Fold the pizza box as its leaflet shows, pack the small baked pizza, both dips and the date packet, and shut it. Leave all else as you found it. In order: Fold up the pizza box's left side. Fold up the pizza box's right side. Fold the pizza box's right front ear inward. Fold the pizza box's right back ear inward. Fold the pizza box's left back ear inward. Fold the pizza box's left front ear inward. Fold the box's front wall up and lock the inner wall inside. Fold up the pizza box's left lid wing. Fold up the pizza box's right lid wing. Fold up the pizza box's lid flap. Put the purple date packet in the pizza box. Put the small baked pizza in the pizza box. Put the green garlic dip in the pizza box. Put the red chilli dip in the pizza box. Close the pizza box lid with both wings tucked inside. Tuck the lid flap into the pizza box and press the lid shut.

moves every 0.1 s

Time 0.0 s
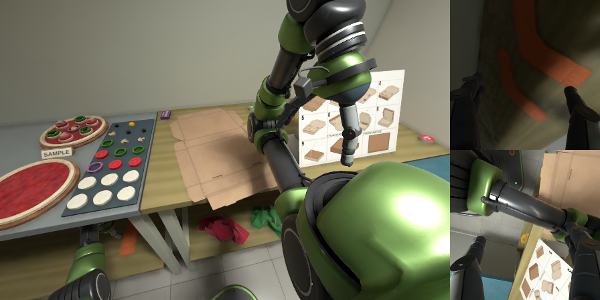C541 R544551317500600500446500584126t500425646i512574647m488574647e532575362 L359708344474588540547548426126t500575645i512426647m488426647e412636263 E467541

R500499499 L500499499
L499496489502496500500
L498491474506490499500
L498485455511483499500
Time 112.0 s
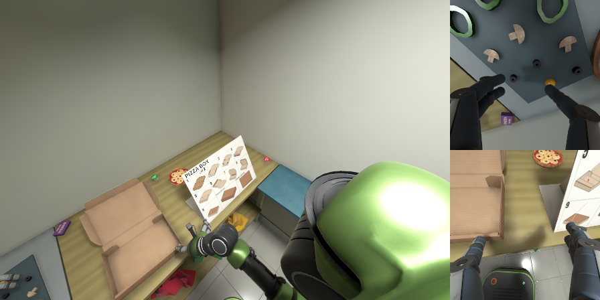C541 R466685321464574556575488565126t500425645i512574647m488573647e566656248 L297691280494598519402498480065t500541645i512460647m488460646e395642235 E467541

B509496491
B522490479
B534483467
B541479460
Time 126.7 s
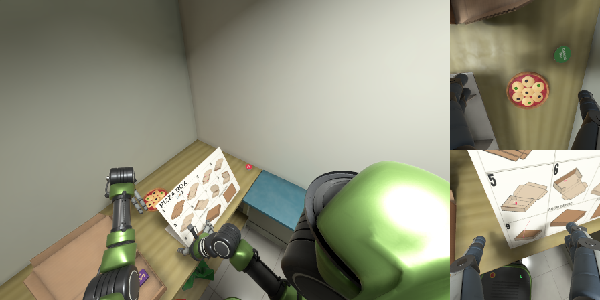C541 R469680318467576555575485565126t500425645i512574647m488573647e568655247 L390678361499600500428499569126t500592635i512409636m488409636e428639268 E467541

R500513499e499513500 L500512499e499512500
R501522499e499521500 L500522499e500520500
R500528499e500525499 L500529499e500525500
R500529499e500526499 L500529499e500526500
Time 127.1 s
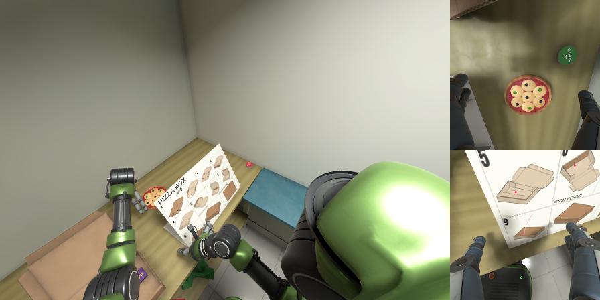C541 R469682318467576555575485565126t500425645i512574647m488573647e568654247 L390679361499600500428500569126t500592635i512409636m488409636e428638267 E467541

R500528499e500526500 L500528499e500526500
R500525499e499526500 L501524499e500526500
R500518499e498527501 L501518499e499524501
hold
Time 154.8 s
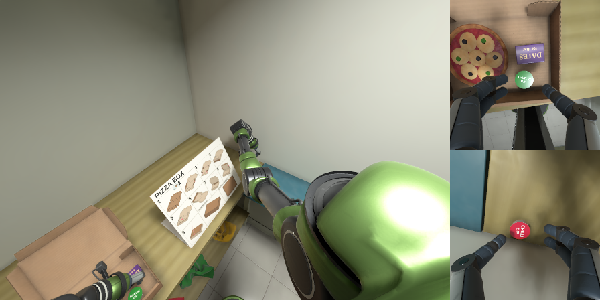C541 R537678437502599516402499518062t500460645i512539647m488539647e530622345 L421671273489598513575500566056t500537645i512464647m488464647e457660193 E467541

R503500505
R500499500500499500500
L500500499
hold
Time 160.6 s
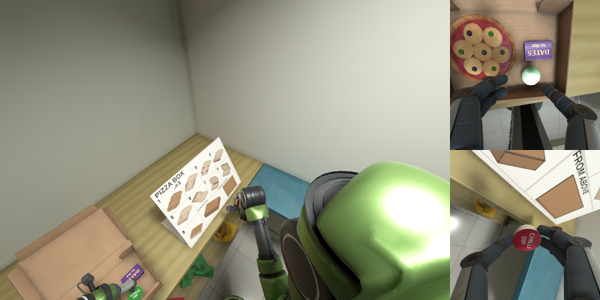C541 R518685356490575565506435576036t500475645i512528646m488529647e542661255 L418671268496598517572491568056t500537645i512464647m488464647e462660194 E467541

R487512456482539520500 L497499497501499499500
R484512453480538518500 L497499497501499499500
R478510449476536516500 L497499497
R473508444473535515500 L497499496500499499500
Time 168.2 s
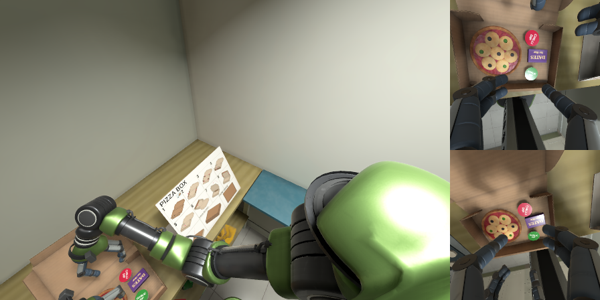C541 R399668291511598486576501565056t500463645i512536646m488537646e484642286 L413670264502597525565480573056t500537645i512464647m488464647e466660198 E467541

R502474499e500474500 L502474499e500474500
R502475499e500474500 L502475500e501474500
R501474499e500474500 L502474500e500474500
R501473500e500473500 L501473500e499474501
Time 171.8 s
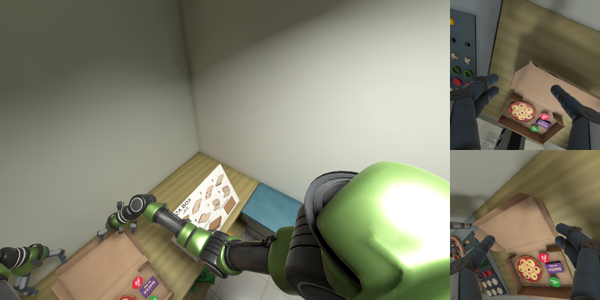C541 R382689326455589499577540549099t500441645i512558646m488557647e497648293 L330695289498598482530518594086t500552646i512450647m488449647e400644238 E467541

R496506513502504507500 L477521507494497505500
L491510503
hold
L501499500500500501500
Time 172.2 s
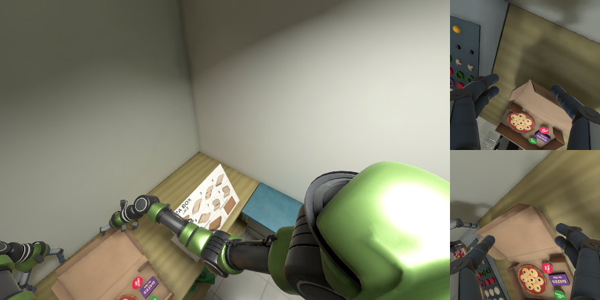C541 R380690329449586502576544547099t500441645i512558646m488557647e498648293 L324700291495597476527524593086t500552646i512450647m488449647e395639241 E467541

hold
R501499500
hold
hold
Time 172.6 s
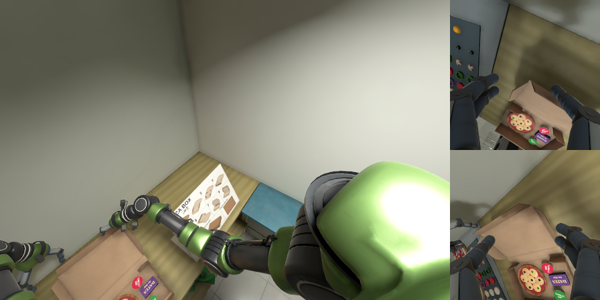C541 R380690329449586502576544547099t500441645i512558646m488557647e497648293 L323700291495597476527525593086t500552646i512450647m488449647e395639242 E467541

L504514498
L506530496
R502499499500499500500 L507542494500499500500
L508539493501500500500
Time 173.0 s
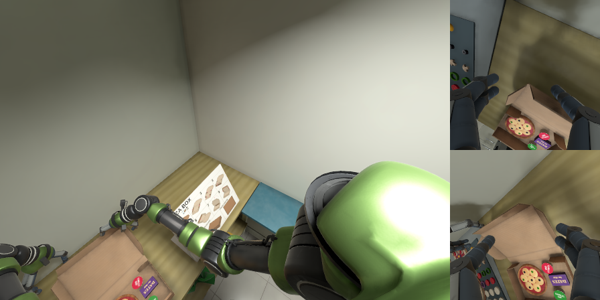C541 R380690329449586502576544547099t500441645i512558646m488557647e497648293 L324708290495597476527525593086t500552646i512450647m488449647e395639241 E467541

R501499500 L518513487506505497500
L529483480512511495500
R501504499 L537462473515512494500
R502509497 L541455469515509494500
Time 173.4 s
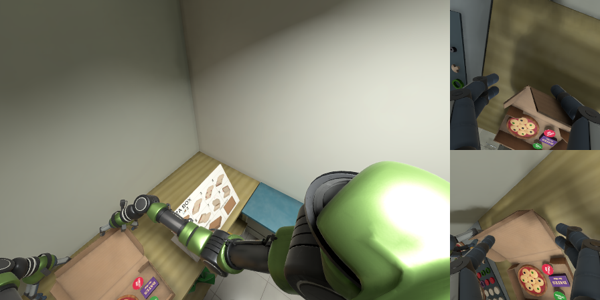C541 R380691329450586501576544548099t500441645i512558646m488557647e498648293 L332708285498599487536513593086t500552646i512450647m488449647e403647233 E467541

R513502488498496502500 L543458467514505494500
R526489478495492504500 L543463467513503495500
R539481470494487505500 L544470465512502497500
R546479465494485506500 L546475464512502499500
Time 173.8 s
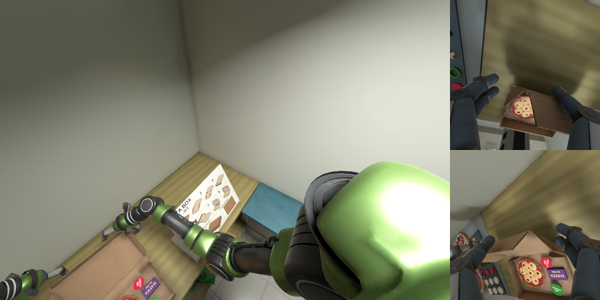C541 R387689323447584494571548552099t500441645i512558646m488557647e503652291 L346695274502600503540496591086t500552646i512450647m488449647e416655223 E467541

R549483462495484505500 L548482463512502500500
R550488460496483505500 L549488462512503502500
R548495458498485504500 L549495463510503503500
R545502458500488503500 L549502466508503503500
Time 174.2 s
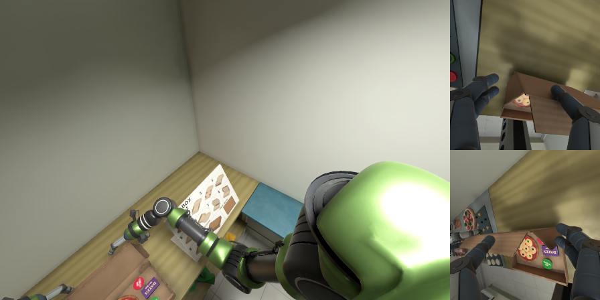C541 R402685310444581480557555561099t500441645i512558646m488557647e516658285 L361690262500598517543484589086t500552646i512450647m488449647e433661213 E467541

R538508457501493504500 L549508474506501502500
R531512455502497506500 L548512482505500501500
R525515457503499508500 L545514488505499500500
R523517459504498508500 L540516491506499500500
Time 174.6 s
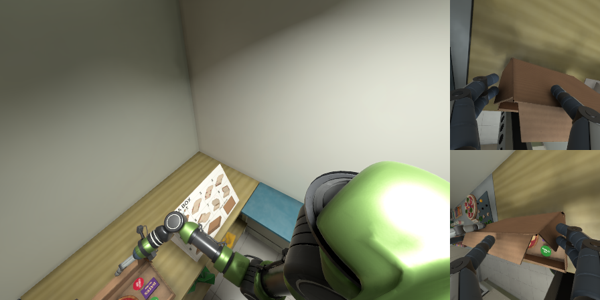C541 R413688295441578479550556566100t500441645i512558646m488559646e529661275 L376694255498597524544479587087t500552646i512450647m488448647e452662208 E467541

R521518466503496507500 L534516492506500500500
R519520472501493506500 L528517492505502499500m500503500
R520523477501486502500m500497501 L524519488505504499500m500505501
R522527479500480497500m500496501 L521521485506506499500m500506501
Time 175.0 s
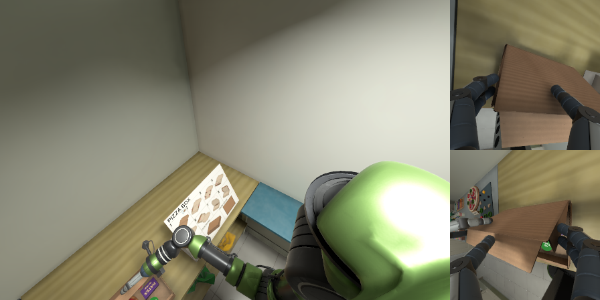C541 R420695286437574477541557572102t500441645i512559646m488561646e538662270 L386700253499595530545473585088t500552646i512449647m488444646e463661207 E467541

R517522485500481496500m500495501 L516517488505506499500m500508501
Ri500497501 L509510493
Ri500496502m500495501 Lm500509501
Ri500495502m500495501 Lm500509501
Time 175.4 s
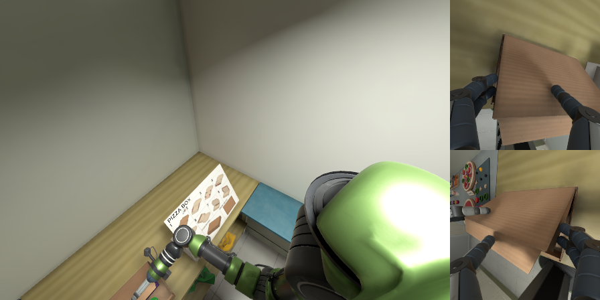C541 R425700282444577468531555578102t500441645i512562645m488560646e536662271 L391704249501594534549469582088t500552646i512449647m488446646e467660207 E467541

R500501498i500494502m500494501 L501500499m500510501
Ri500493502
Ri500493502 Lm500509500
Ri500493501m500495501 Lm500509500
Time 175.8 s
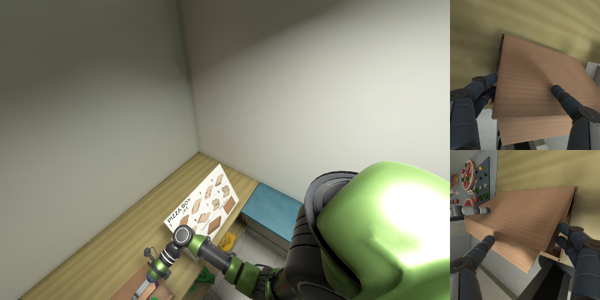C541 R425700282445577468531555578101t500441645i512561646m488558646e536662271 L391704249501594534549469581087t500552646i512449647m488448647e467660207 E467541

Ri500492501
Li500501500
R500500498m500496501 Lm500508500
Ri500493502
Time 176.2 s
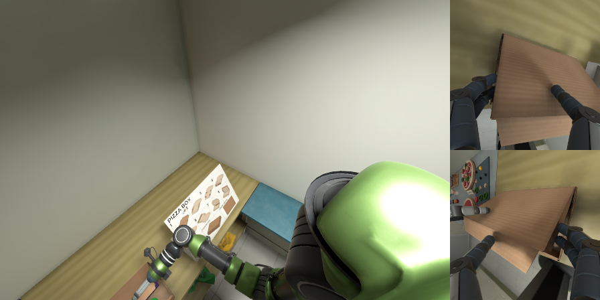C541 R425700282445577468531555578100t500441645i512559646m488557647e536662271 L391704249501594534549469581086t500552646i512449647m488449647e467660207 E467541

R503505496500494496500m500497501 L503504497501501500500
R509517492503481488500 L509513491502505500500
R514525489507471480500i500493501 L512520488502507501500t500502500i500499500m500505500
R515526491512467477500m500499500 L509522490501509501500
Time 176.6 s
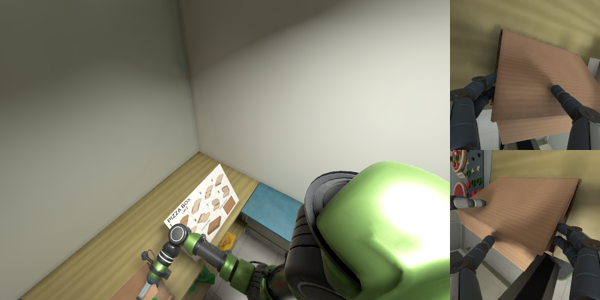C541 R427705280459584463523548584098t500441645i512559647m488555648e530662274 L392708247502593536553468579087t500552646i512448647m488450647e468660208 E467541

R513520494519468479500i500492501m500502499 L501522497497508502500t500504500i500497500m500502501
R509511498527468485500m500503499 L489521507491507503500t500504500i500497500m500501501
R502503499530469491500m500503499 L477521518486506504500t500503500m500501501
R494500496525471496500i500495501 L467522527483505506500t500502500m500501500
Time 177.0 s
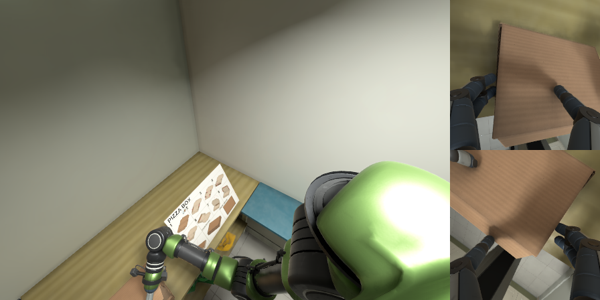C541 R432710279488597479497521598099t500440645i512556647m488557647e519660277 L390715248503596528560476576095t500558645i512445647m488447647e464661207 E467541

R487502490516476497500 L461521535483504506500
R484505485507484497500 L459520542485504506500t500499500
R484507483501490496500i500502499 L460517547486506504500t500498500m500498500
R487507484500494496500i500505499 L461516549488510501500t500497500
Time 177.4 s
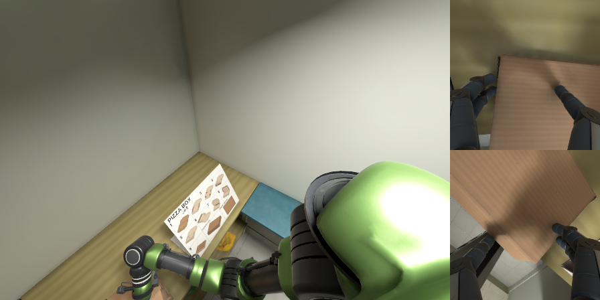C541 R428712275495599490475509597098t500440645i512553648m488560646e510657276 L377722261498600509565494575096t500558645i512445647m488445647e446662210 E467541

R490507487501496497500 L471518543490511499500
R493507492504498498500 L489525529m500501500
R493507495507502500500m500496501 L506526515
R493509496510507501500 L516524502499501500500
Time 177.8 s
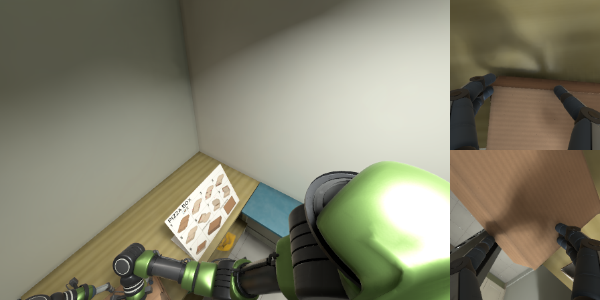C541 R424715271499600494473505596101t500440645i512557647m488560646e505655275 L369728273500600501572499569097t500555645i512445647m488439645e432660218 E467541

R491510497511512502500i500501500m500496501 L517522497t500500501m500508502
R489512499510514502500 L515521495m500511502
R490514500509513502500 L514521495t500504502m500515503
R494516500508508502500t500502501 Lt500506502m500517504
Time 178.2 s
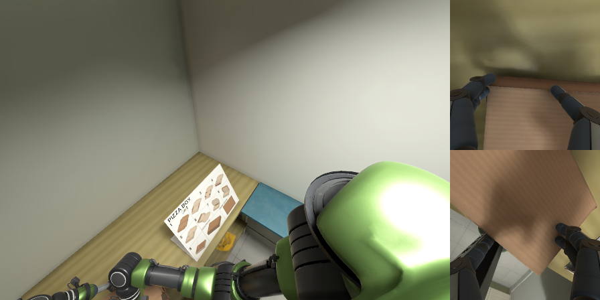C541 R420718271497600507487493599101t500439645i512558647m488557647e505656274 L369728274500600504572497570095t500551645i512445647m488435644e431661218 E467541

R499516500505501501500 Lt500507502m500520504
R503515501500494501500 Lt500508501m500522504
R506513503495489500500t500504501 Lt500509501m500524504
R509510504490485497500t500503501 L513522496t500510501m500525504
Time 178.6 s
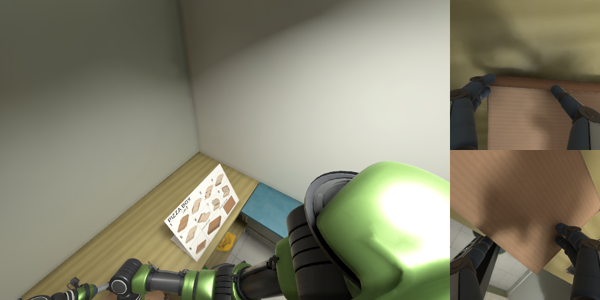C541 R421724271496599510483490598101t500439645i512558647m488558647e505656274 L369728274500600504572497570095t500552646i512445647m488436645e431661219 E467541

R507506505485488496500t500505501i500498500m500496501 L512522497t500510500m500526503
R500501507482495494500t500506501i500496501m500496501 L512522498t500510500m500526503
R492499508485505495500t500499500i500501500m500501500 Lm500525503
R486501507493514498500t500498499 L511522499m500526503
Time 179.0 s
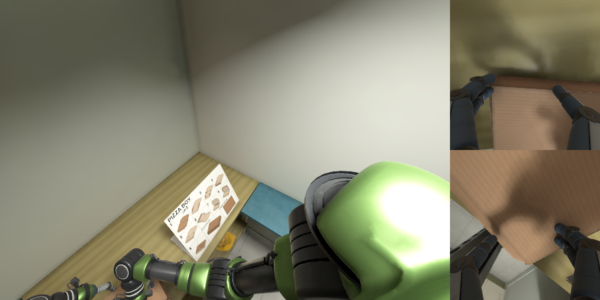C541 R421724273502600494475507597094t500444647i512555647m488556647e499653278 L369728274500600503572497570095t500555646i512445647m488441646e431661219 E467541

R485505505503516500500t500497499i500503499 L510522499t500509499m500526502
R490508503510510502500m500503500 L510522500t500507499i500501500m500518502
R495508502511503502500m500504500 L510522501t500499500i500503500m500509502
R499506502507499502500 Lt500495501i500505501m500507502
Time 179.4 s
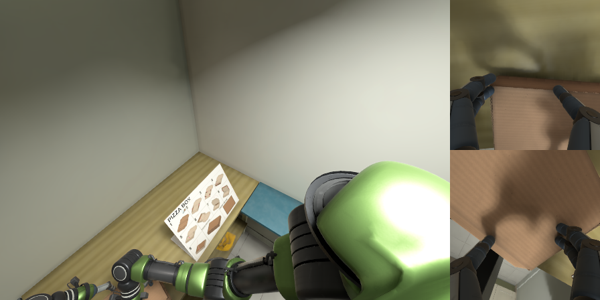C541 R418725273500600501488499599100t500441645i512558647m488558647e499653277 L369728274500600503572498569095t500555645i512446647m488441645e430661220 E467541

Rm500501500 Lt500496501m500507502
Rm500499500 Li500503500m500510502
Lt500500501i500501500m500511502
Rt500503501 Lt500502500i500499499m500511502
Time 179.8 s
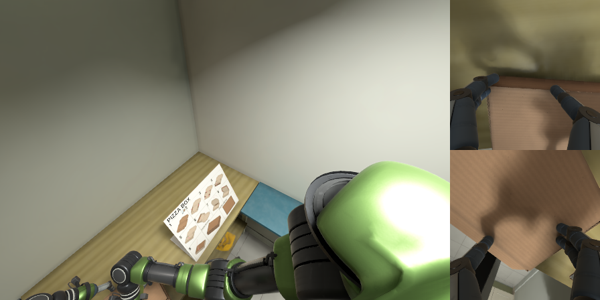C541 R417725273499600502487498599102t500439645i512558646m488558647e499653276 L369728275501600503572497569091t500551645i512450647m488436644e430661219 E467541

Lt500502501
R500504501 L506521498t500503501m500510503
R500499501t500504501 L503519501i500499500
R500491502 L499513503
R499476505t500504501 L495496504i500499500
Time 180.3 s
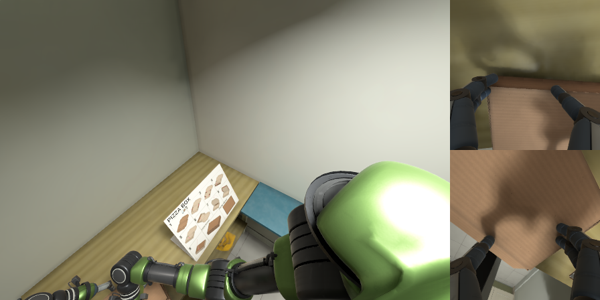C541 R418724273499600503487497599100t500441645i512558646m488558647e499653276 L369728275502600502572497569092t500552644i512448647m488437644e429660220 E467541

R497463509 L493476503
R498457513t500499500 L492456500m500508502
R501459513 L494446495t500502500i500497500m500503500
R503472508 L499459493
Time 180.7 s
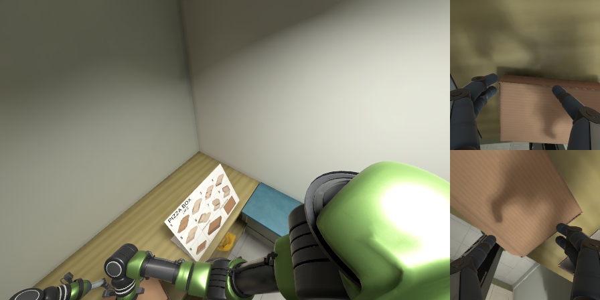C541 R418711275499600504487496599099t500442646i512558646m488558647e502654275 L368717274500600500572499569091t500554646i512448647m488445647e431660218 E467541

L502478494
R502496499t500499500
hold
hold
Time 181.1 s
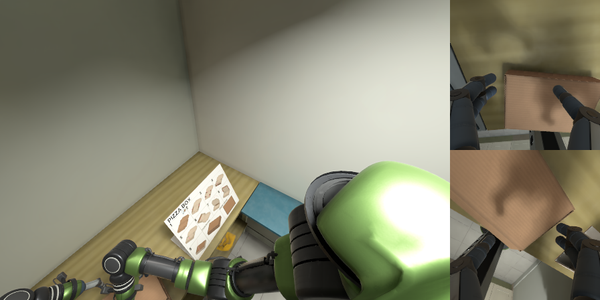C541 R418708277499600504487496599100t500441646i512558646m488558647e501654276 L367711273500600501572500569093t500556645i512446647m488445646e430660219 E467541

hold
hold
hold
R503500499
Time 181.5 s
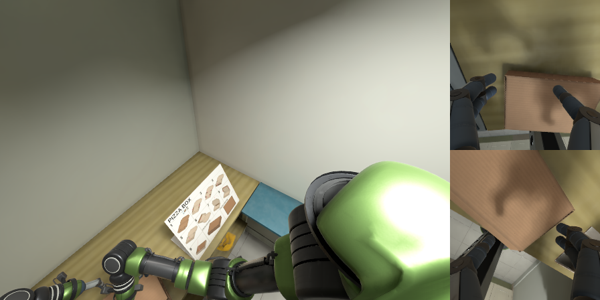C541 R418708277499600504487496599100t500441646i512558646m488558647e502654276 L368712273500600500572500569093t500556645i512446647m488445646e431660218 E467541

hold
hold
hold
R512505480509499511500 L506515516500507500500
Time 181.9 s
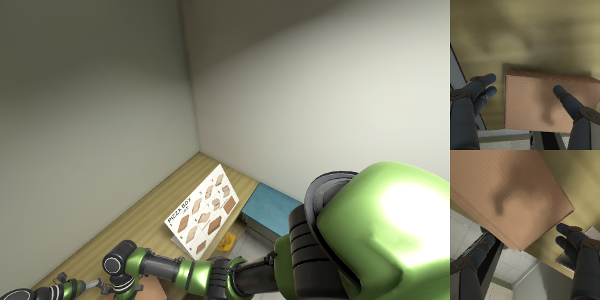C541 R418708277499600504487496599100t500441646i512558646m488558647e502654276 L367712273500600500572500569093t500556645i512446647m488445646e430660218 E467541

R523510461518497523500 L511530529500513500500
R535524449526496533500 L514544531500513500500
R536534453528495537500 L514547522
R526542468524495531500 L512543510
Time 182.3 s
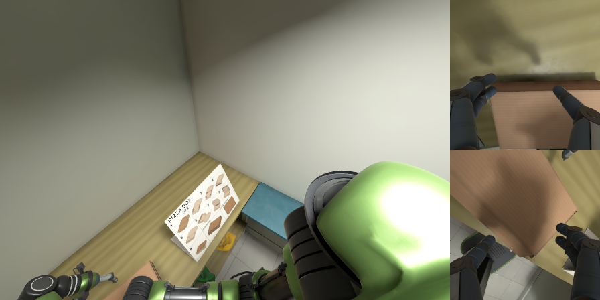C541 R426715263469591528490468594100t500441646i512558646m488558647e528661268 L371724282500600500580500559093t500556645i512446647m488445646e428659223 E467541

R511543484517496523500 L510534501
R496535499509498513500 L507522497
R489524509 L505512496
R489510509
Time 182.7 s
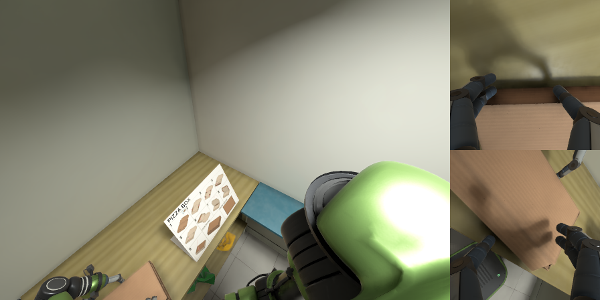C541 R426727261451577540495452588100t500441646i512558646m488558647e537662268 L373733282500600500581500559093t500556645i512446647m488445646e427659223 E467541

R494499506500499501500
R499489502
R501480501
R501475501
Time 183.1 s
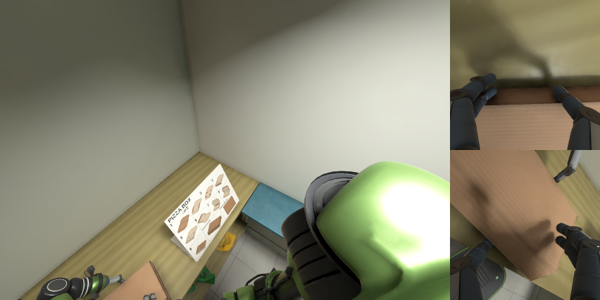C541 R425725262450577539495452587100t500441646i512558646m488558647e537662268 L373734282500600500581500559093t500556645i512446647m488445646e428659222 E467541

R499472502
R498471503
R497471504
R497472505 Lt500501500
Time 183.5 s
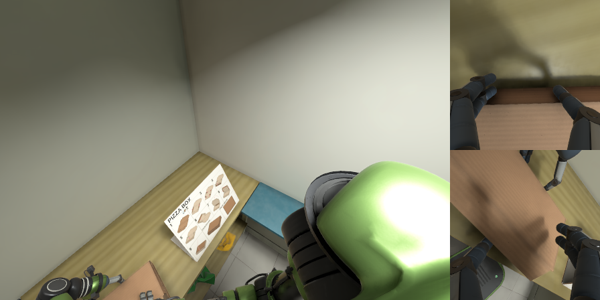C541 R424715263450577539494452588100t500441646i512558646m488558647e537662268 L373734282500600500581500559093t500556645i512446647m488445646e428659222 E467541

R497474504499501499500
R502481501493501493500
R507486499485501486500
R508485503477501480500
